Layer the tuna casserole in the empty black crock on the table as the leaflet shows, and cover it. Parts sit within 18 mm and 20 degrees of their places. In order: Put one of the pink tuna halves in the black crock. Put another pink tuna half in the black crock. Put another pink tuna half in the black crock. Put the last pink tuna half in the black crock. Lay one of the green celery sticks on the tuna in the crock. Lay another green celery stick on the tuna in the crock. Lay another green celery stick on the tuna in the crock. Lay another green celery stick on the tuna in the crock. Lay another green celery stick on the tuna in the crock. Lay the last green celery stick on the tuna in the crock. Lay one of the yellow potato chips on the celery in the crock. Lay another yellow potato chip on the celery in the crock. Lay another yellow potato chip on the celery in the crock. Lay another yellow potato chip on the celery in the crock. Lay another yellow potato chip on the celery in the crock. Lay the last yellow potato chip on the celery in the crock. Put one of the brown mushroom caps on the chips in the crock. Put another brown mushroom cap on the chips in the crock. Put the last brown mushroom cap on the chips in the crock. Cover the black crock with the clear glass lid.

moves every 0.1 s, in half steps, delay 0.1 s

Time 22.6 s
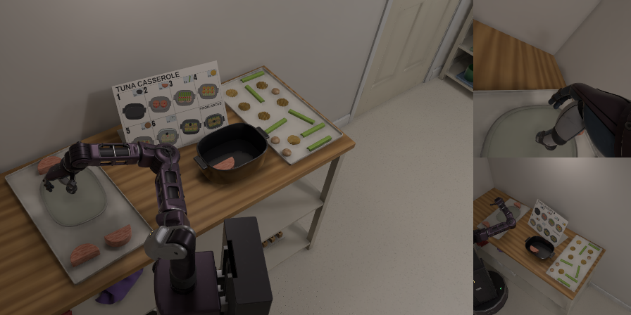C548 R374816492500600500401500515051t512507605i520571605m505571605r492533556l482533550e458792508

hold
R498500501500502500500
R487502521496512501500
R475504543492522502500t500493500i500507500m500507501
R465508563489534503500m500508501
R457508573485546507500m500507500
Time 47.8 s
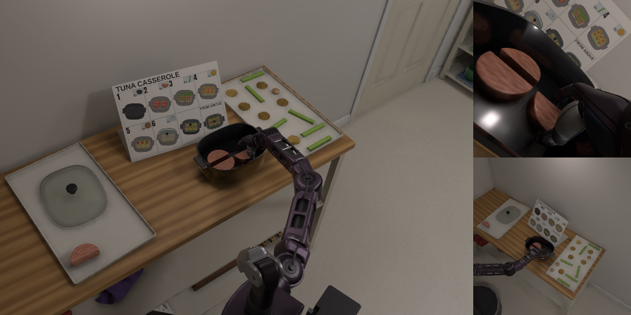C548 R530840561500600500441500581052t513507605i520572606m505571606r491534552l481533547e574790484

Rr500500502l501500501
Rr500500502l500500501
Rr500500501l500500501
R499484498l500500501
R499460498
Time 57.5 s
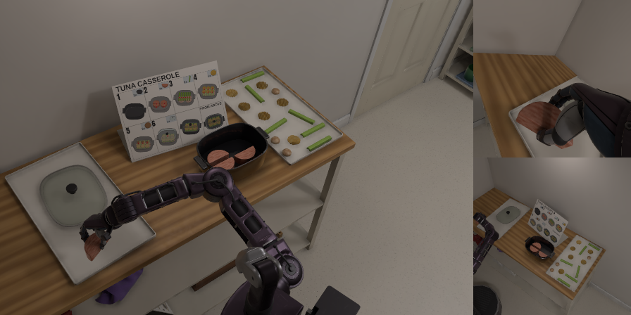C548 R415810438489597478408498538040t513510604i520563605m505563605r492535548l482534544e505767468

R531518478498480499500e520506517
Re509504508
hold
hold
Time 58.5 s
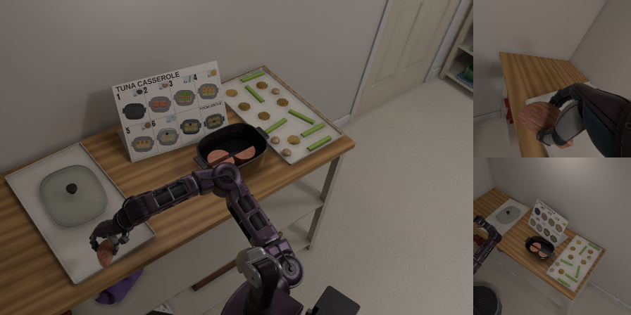C548 R421813435493597476404499527040t512510604i520563605m505563605r492535548l482534544e507768470

hold
B502496495
B506485482
B510470466
B514458453
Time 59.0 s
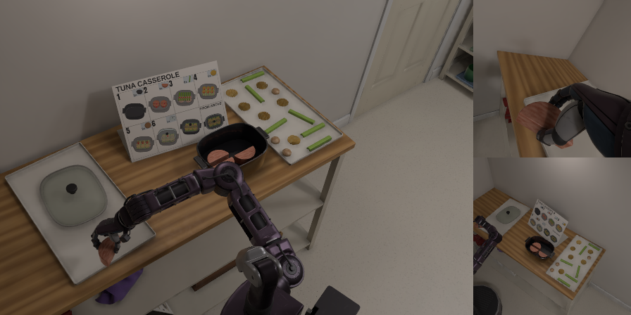C548 R424812442492597477405500530040t513510604i520563605m505563605r492535548l482534544e515768478

B515453447
R502498501500498500500 B515455448
B512463457
B508478474
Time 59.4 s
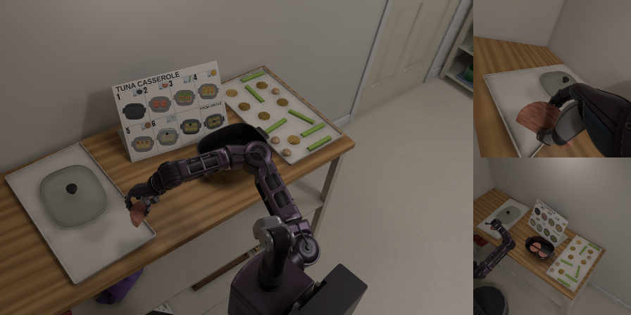C548 R445813481489597478410500544040t512510604i520563605m505563605r492535548l482534544e538768499

Rt502516498i500492499m499492498r500501499l500501499 B504489488
B507489486
B514477471
B522464455
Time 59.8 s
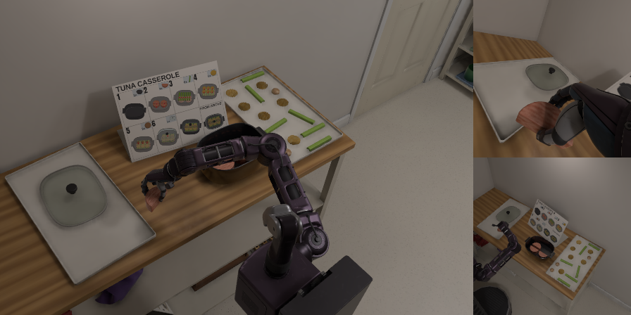C548 R452812490488597480413500549040t513510604i520563605m505563605r492536547l482535543e547768507

B525457447
R506500505 B525456447
B521463456
B515475469
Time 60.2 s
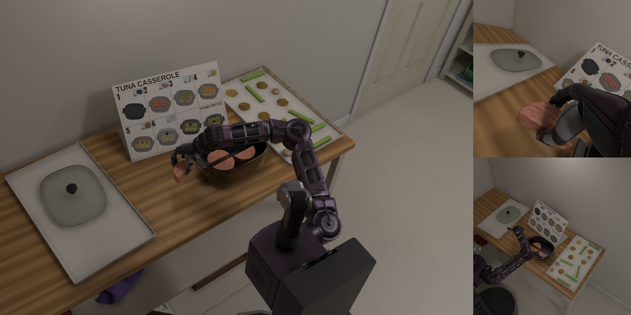C548 R480813529484597481422500563040t513510604i520563605m504563605r492536547l481535543e572768525

B507489485
B507492488
B516484475
B527473458
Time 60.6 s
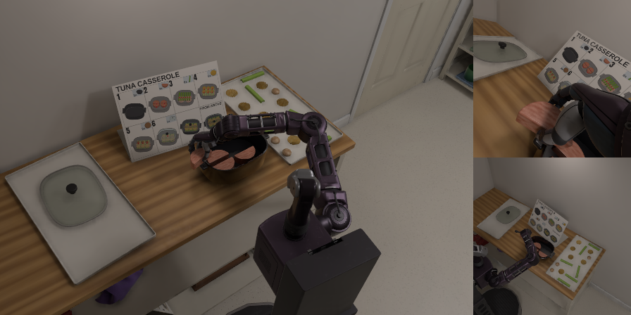C548 R485812535484597482425499566040t513510604i520563605m504563605r492536547l481535543e581768531

B534465448
B536463445
B531468452
B522477464
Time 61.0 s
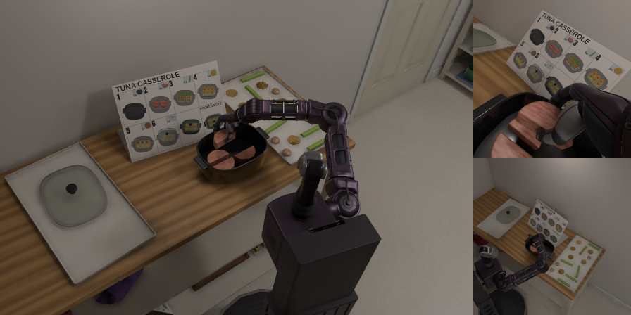C548 R512813568481597484436500577040t513510604i520563605m504563605r492536547l481535543e605768547

B511489482
hold
hold
hold
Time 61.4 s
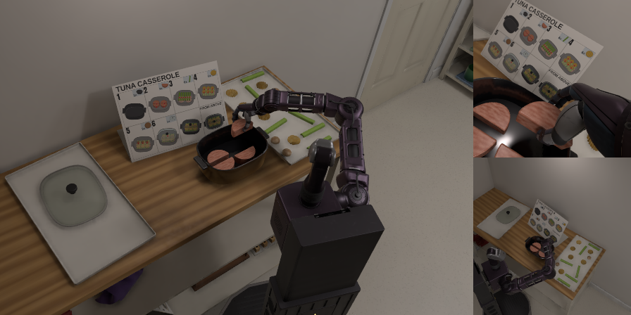C548 R520812574480597486440500580040t513510604i520563605m504563605r492536547l481535543e610768549

Rt500516498r500501500
hold
hold
hold
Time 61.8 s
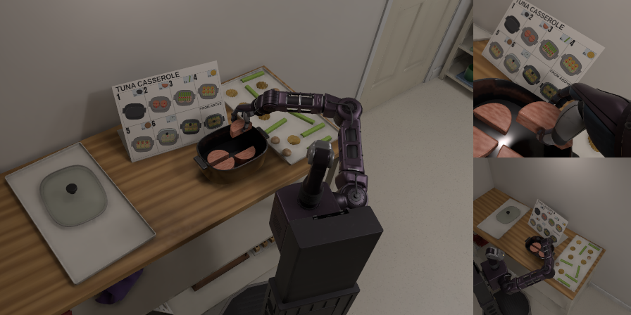C548 R520813575480597485440500580040t513510604i520563605m504563605r492536547l481535543e610768549

R499538496
R499580496
R499602498500502500500
R499594498e493544512
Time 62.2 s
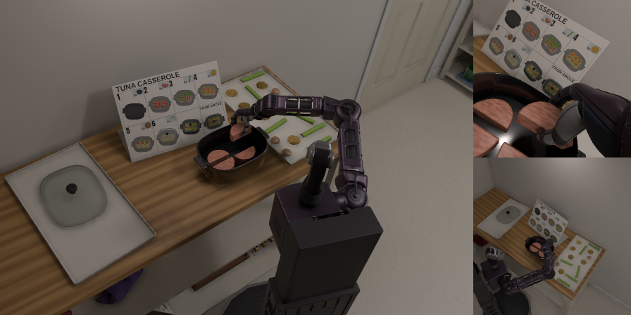C548 R520825575480597486440500580040t513510604i520563605m504563605r492536547l481535543e610774551

R499576496e494532508
R498556494
R499536496
R499524498t500512498i499494499m501494498
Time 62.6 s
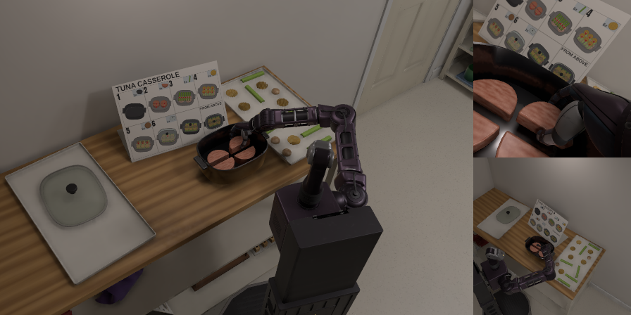C548 R520838574480597486440500580040t513510604i520563605m504563605r492536547l481535543e609780552

R499512498t500504500i500498500m500498500
Rt500499500i500501500m500501500
Rt500497500i500503500m499503500
Rt500496500i500505500m500505500
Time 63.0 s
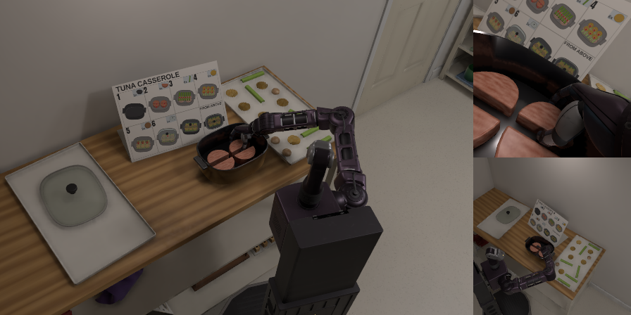C548 R520840575480597486441499580043t512508604i520564605m505564605r492536547l481535543e609781553

Ri500508500m500507500r500498502l500499503
Ri500506500m501507500r500499503l501498504
Ri500503500m501507500r500498506l501497504
Rm501506500r500499503l501499504
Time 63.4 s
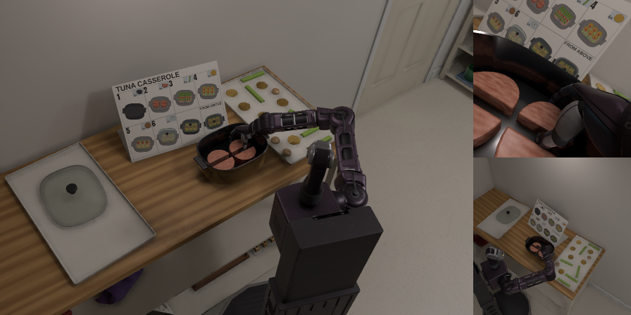C548 R521840574480597486441500580052t512505604i520571605m505569605r492535550l482533546e609781553

Rm500506500r500498503l500500503
Rm500506500r500499502
Rt501499500r500500502
Rr500500502l500500501
Rt501500500
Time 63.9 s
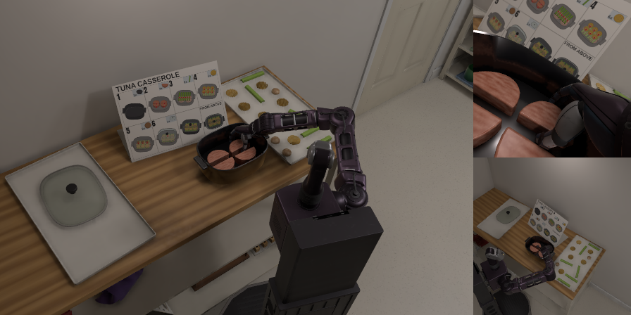C548 R521840574480597486441500580054t513505604i520571605m505571606r492533555l482533550e609781553

Rr500500501
hold
R496486501m500505499
R496464501
R496434501t500502500
R498410501
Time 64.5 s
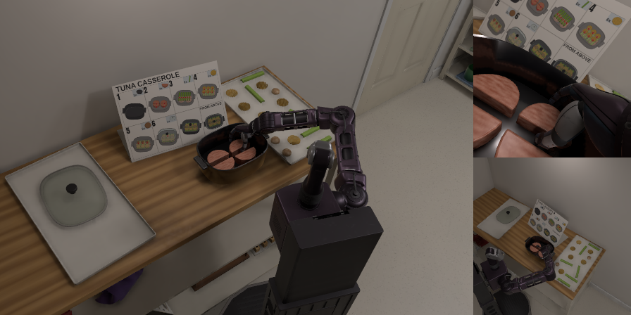C548 R520834574480597486441499580054t513505604i520571605m505572605r492533555l482533550e609778552

R498400501e504448486
R498406499m500499500e502448485
R499430496t499501500m500496500
R499466496
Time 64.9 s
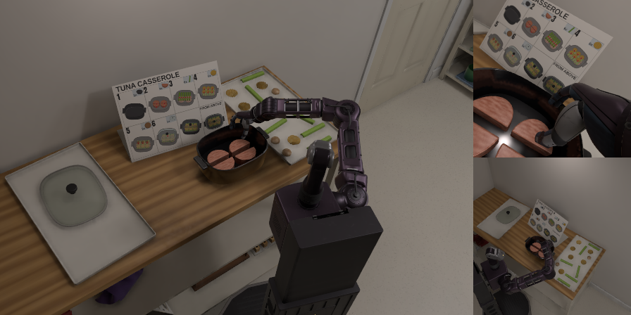C548 R520817574480597486441499580054t513507604i520571605m505575605r492533555l482533550e610769549

hold
hold
hold
hold
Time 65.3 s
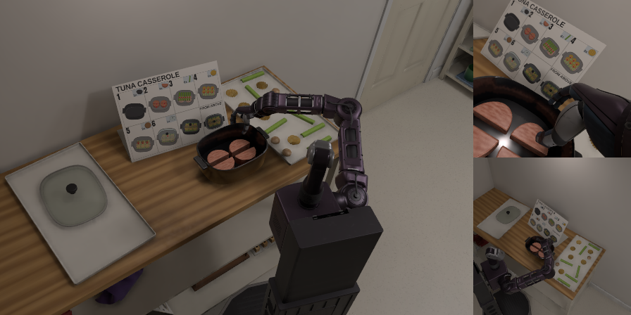C548 R520815574480597486441499580052t512507604i520571605m505572605r492533555l482533550e610768549

Rt500498500i499503500m500495499
Rt500493501i497509501m499480491
Rt500487500i495514500m499469476
Rt500485499i494514498m500472464
Rt500489498m501484471
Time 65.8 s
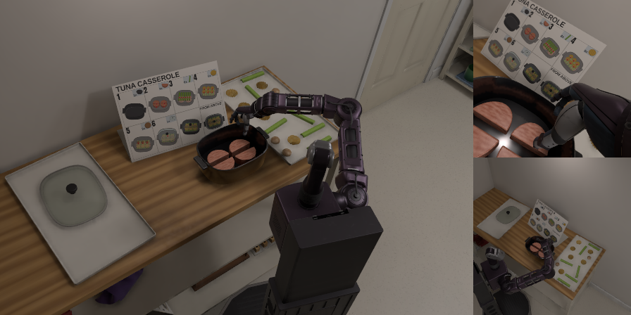C548 R520815574480597486441500580057t512493604i515587605m505539575r492533555l482533550e610768549

hold
Ri499502499m500498494
Rm500499495
Rm500500496
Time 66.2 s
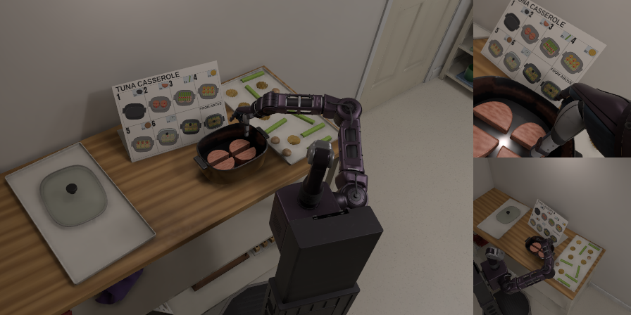C548 R520815574480597486441500580059t512490603i513587604m505536565r492533555l482533550e610768549

hold
hold
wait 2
R521502506501500498500
R545506518503500497500t500505501i499495501
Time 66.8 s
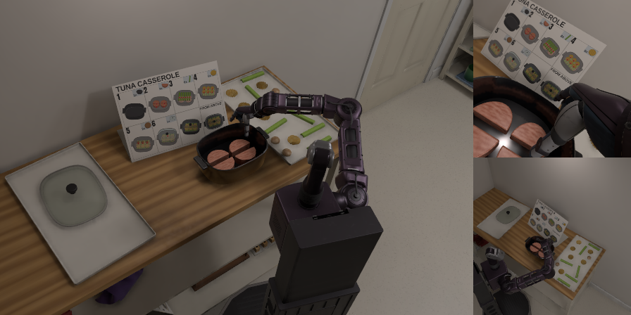C548 R522815575481597486440500580059t512490603i513587605m505537562r492533555l482533550e611768549

R573510528503500497500t501511498i500489494
R591512533505500494500t501515493i500488491
R601514537504500493500t500513488i500491488e575510486
R601514537506500492500t500511488i500492489
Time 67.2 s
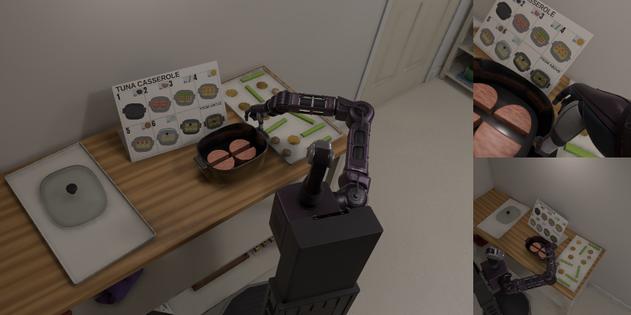C548 R542818583484598489441499580035t513507596i513572596m505537562r492533555l482533550e625771548

R601514537506500492500t500511492i500490494
R601514538506500492500t499501500i500499500
R601514538506500492500t500506498i501495498m500500498r500501499l500500499
R601514538505500490500t500501499i500498499m500500499r500500501l500499500e556514477
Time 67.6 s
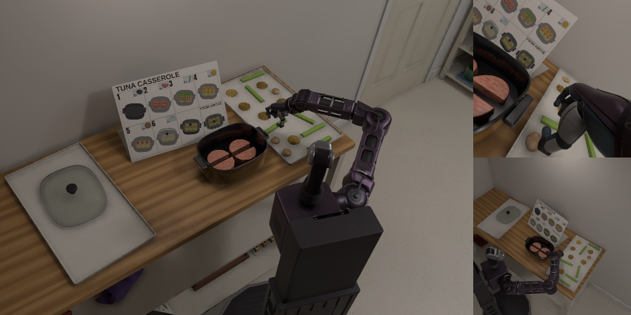C548 R560821591488599493440499580027t513512592i513566593m505537562r492534555l482533550e639776544

R601512538505500490500t501505498i501494498r500501500e553512474
R601512538508500491500i500498500m500500501r500500501e549516475
R601514538506500492500t500501500i500498500l501500500e545520476
R601516538506500492500i500501500e543520475
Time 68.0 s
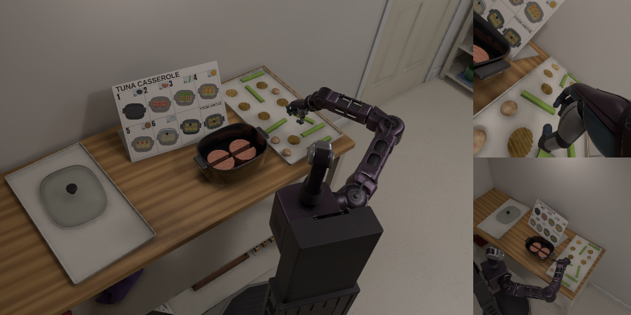C548 R584824601495600498440499580020t513516590i514561591m505537562r492534555l482532550e649779539

R597518538506502492500i500498500
R589524534507502494500i500501500
R566534524505500494500
R538540514
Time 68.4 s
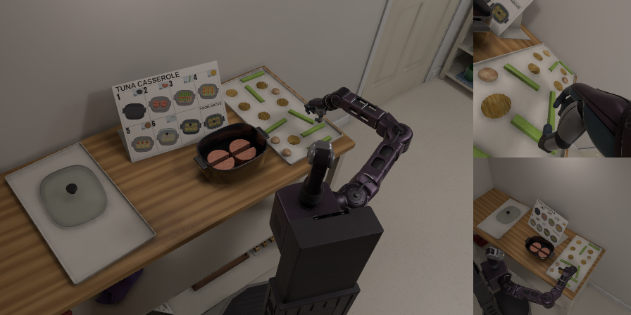C548 R600830607498600501440498580021t513516590i514562591m505537562r492534555l483533550e655783535

R516528504
hold
hold
R498498499
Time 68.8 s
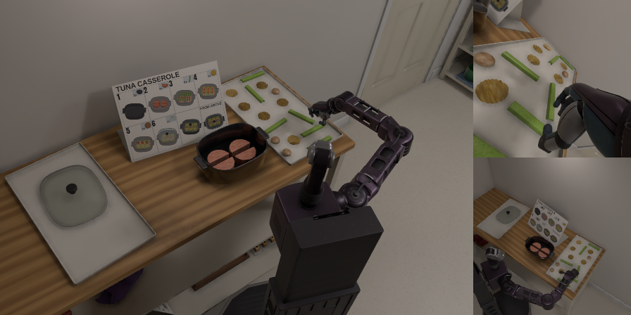C548 R602833608499600501440498580021t513516590i514562591m505537562r492534555l483533550e656785535

hold
hold
hold
R495532497
R493562498
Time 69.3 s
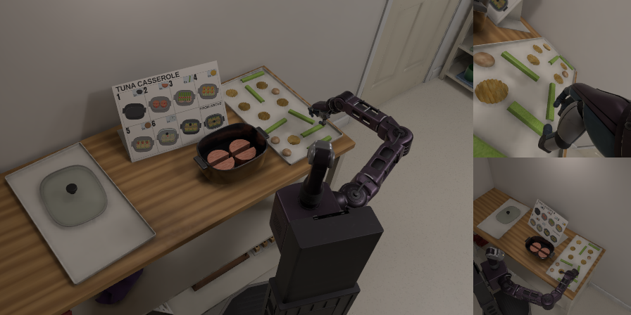C548 R601835608499600501440498580021t513516590i514562591m505537562r492534555l483533550e656786535

R494568500
R498552499e495512506
R498538499
R498524499
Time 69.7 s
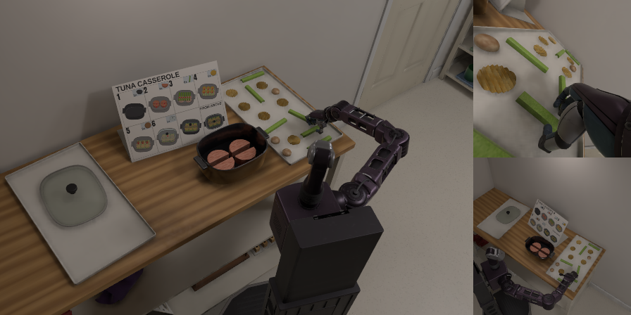C548 R601847608499600501440498580021t513516590i514562591m505537562r492534556l483533550e655789537

R499512498
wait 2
Rt501501500
hold
R499502498t501501501i500500501
R499504498
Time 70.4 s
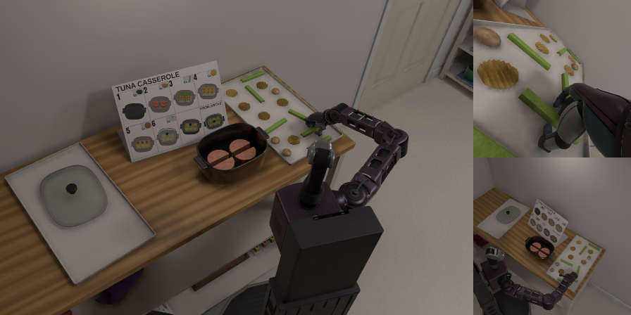C548 R601848608499600502440498580020t514517590i514563591m505537562r492534556l483533550e655790537

R499506498
R498506499499500498500
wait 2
Rt500505500i500495500
R499508498
hold
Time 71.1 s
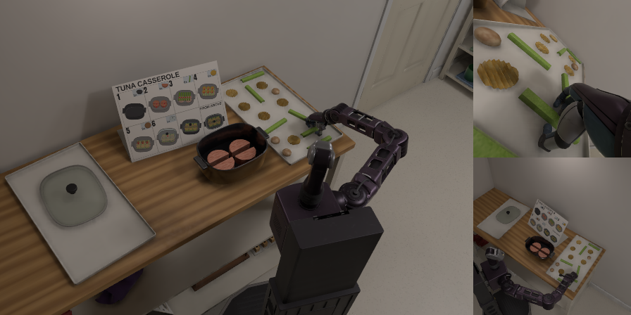C548 R601848608499600502440498580019t514518591i514561591m505537562r492534556l483533550e654790537

R499506498t501503500i501495500
hold
Ri501495500
Rt500498500i500496500
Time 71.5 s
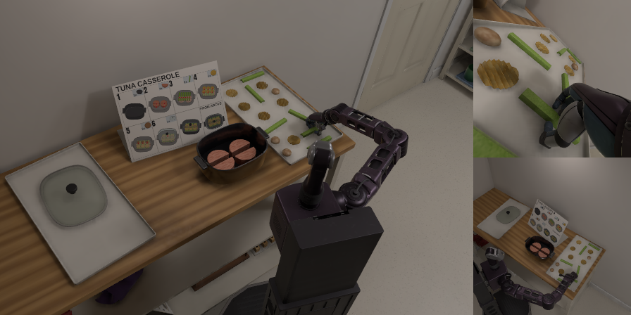C548 R601848608499600501440498580014t514520590i515557591m505537562r492534556l483533550e654790537

Ri500496500
Ri500496501
Ri500496501
R501504496i500496501
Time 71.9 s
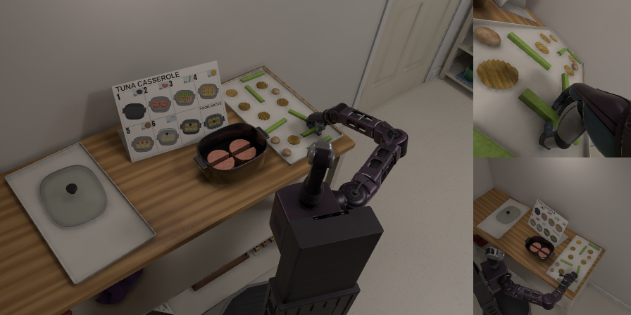C548 R601848608499600502440498580014t514518590i515553591m505537562r492534556l483533550e654790537

Ri500495500
Rt500501500i500499500
Rt501505499i501496498m500500499r500500499l500500499
Rt501509498i501493497m500500497r500500497l500500498
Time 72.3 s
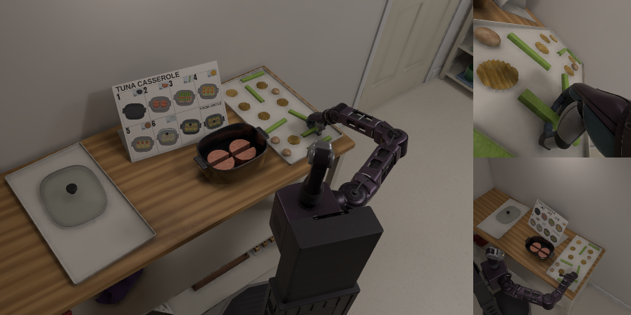C548 R601848608499600501440498580012t514520590i515552591m505537562r492534555l483533550e655790537

Rt501509498
Ri502491497m500500497l501500498
R498500501t501507497m500500497r500500498l501500498
R498492499r500500498
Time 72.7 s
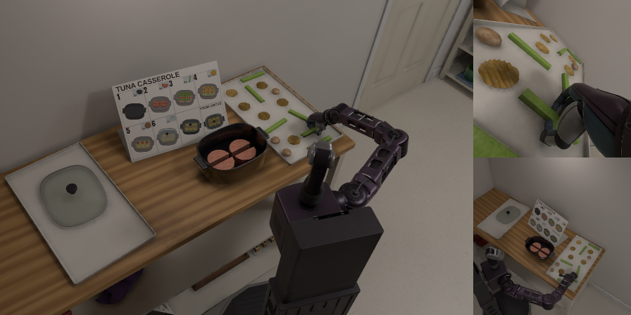C548 R601848608499600501440499580009t515522591i516552592m505537558r492534552l483533547e655790537

R498478499500498500500t500507497i501491495m500500497r500500498l500500498
R498458499500496500500
R488438493500486500500i501490495m500500498r499500498l500500498
R470420484500472500500m500500498r499500498
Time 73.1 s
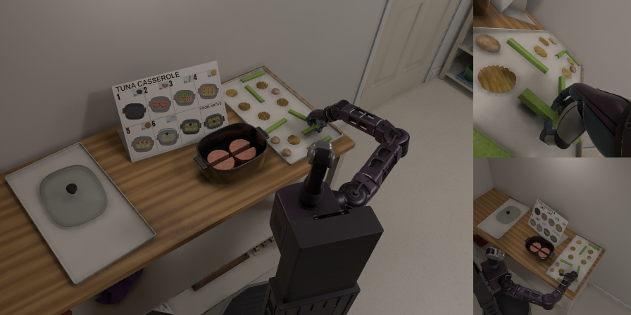C548 R600841607499600501437499578009t515523591i516552592m505537555r492534550l483533545e655788536

R446422472500458500500
R423436458500448500500
R404454452500442500500m500501499r500501499l500501499e465482523
R397464448500438500500
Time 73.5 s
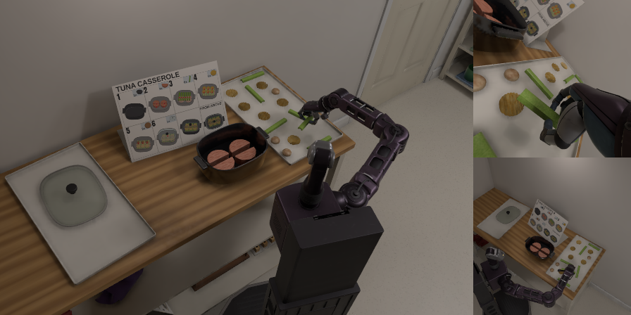C548 R586828600499600501415499552009t515523591i517552592m505537554r491534549l482533544e651784539

R394470446500436500500
R395476444498436501500
R395478444498436501500r500501499l500501500
R393482444498434501500e419498537
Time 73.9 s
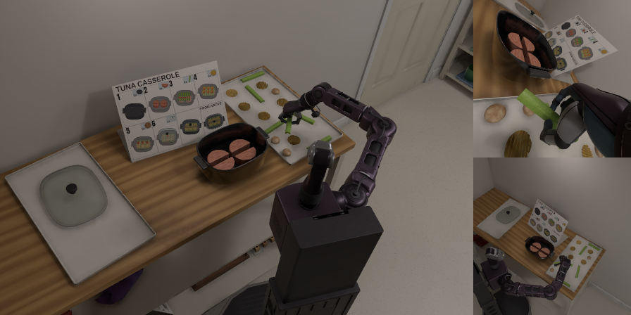C548 R563822588499600500400499504009t515523591i517552592m505538553r492535548l482534543e639783546

R392484445500436500500e412494533
R393488444500438500500e408498528
R393492442500442500500e401502524
R396496446500446500500e398504516
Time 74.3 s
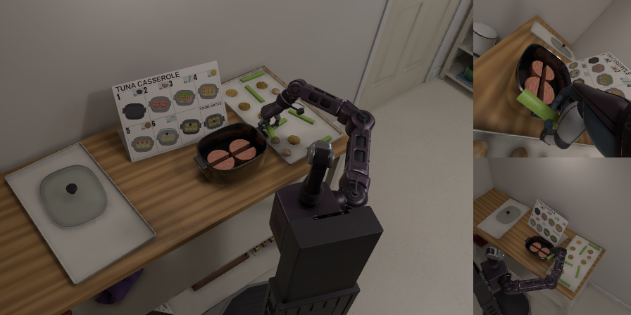C548 R544820578499600500406499466009t515523591i517552592m505538553r492535548l482535543e619783552

R408504452500454500500e407504509
R430516461500466500500e428500503
R457518475501480502500e456498501
R482510489
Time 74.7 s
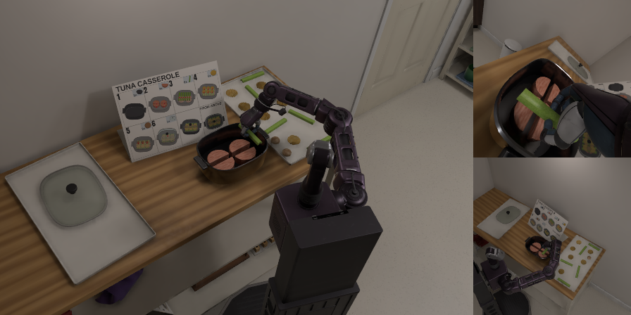C548 R529822570499600500418499443009t515523591i517552592m505538553r492535548l482535543e604783553

R497502497500498500500
hold
R499500498500500500500
R498504499
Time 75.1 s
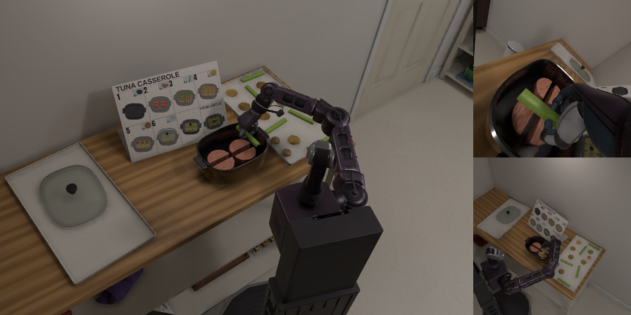C548 R529823570499600499419499442009t515523591i517552592m505538553r492535548l482535543e603783553

R500530500
R502558501
R502564501
R500552500
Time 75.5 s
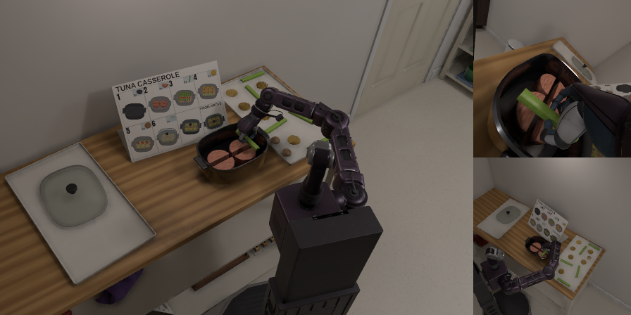C548 R529832571499600499419499442009t515523591i517552592m505538553r492535548l482535543e604788553

R499536496
R499524496t501505497i500492496r500501499
R499512498t500502499i499497499r500501500
R499504498t500499500i500501500r500499500
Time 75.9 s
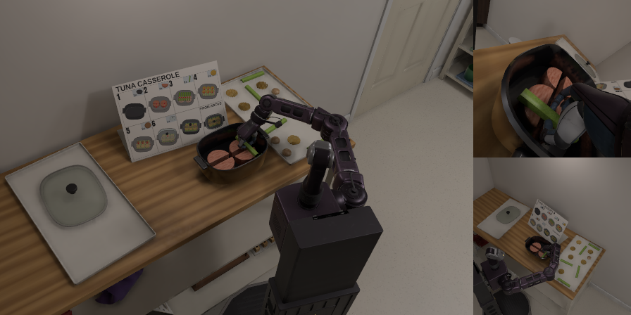C548 R529838570499600499418499442009t515523591i516552592m505538553r492536547l482535543e604792554

Rt499497500i500503500r500499500
Rt499495501i501504500
Rt499496500
Rt500500499i500504500m500499502r500500502l500500501
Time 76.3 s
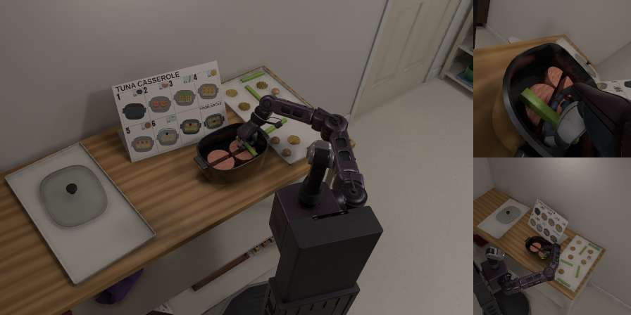C548 R529838570499600499418499442016t514519592i517556593m505538553r492535547l482535543e604792554

Rt500502499i498502499m500500505r500499503l500499503
Rm500500505
Rm500500505r500499505l501499505
Rm500499504
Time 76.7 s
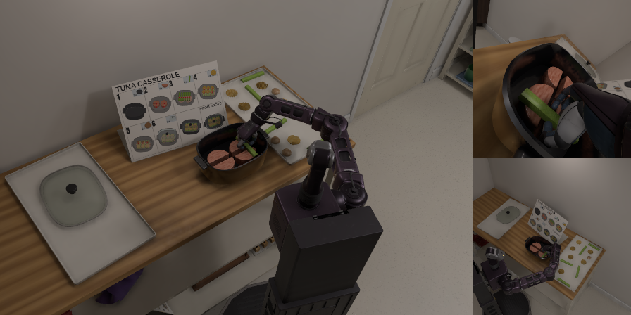C548 R529838570499600499418499442015t514520591i515558592m505537558r492534551l482533547e604792554

Rm500499504
Rr500500502
Rl500500501
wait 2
R498474499r500500501e499480498
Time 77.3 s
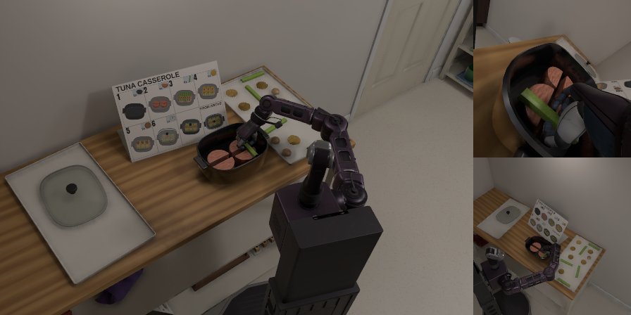C548 R529838570499600499418499442014t514521591i515558592m505536562r492533555l482533550e604792554

R498446499500502500500t500496500i499504500e498466499
R499418498500506500500e505450494
R502408501500512500500i499504500
R515416516500526500500
